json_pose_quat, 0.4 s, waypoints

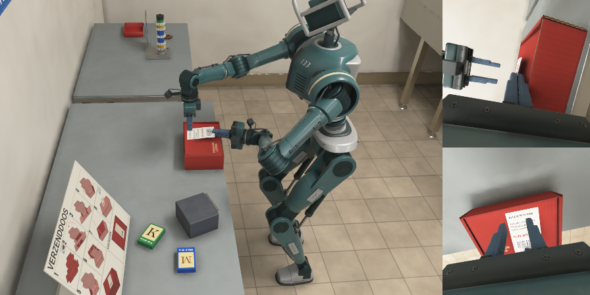R 552 39 931, -1 -1 -100, 1 -100 1, 36. L 445 30 884, 94 -34 -6, -6 1 -100, 0. Base. Camera 598 1547 1985, -9 -79 -61, -100 9 4
{"right": {"position": [0.552, 0.039, 0.931], "rotation": [0.003, 1.000, 0.003, -0.004], "gripper": 0.036}, "left": {"position": [0.445, 0.030, 0.884], "rotation": [0.393, -0.421, 0.593, -0.564], "gripper": 0.000}, "base": [0.000, 0.000, 0.000]}

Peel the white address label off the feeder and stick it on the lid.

{"right": {"position": [0.549, 0.037, 0.923]}, "left": {"position": [0.441, 0.033, 0.883], "rotation": [0.394, -0.426, 0.593, -0.558], "gripper": 0.005}}
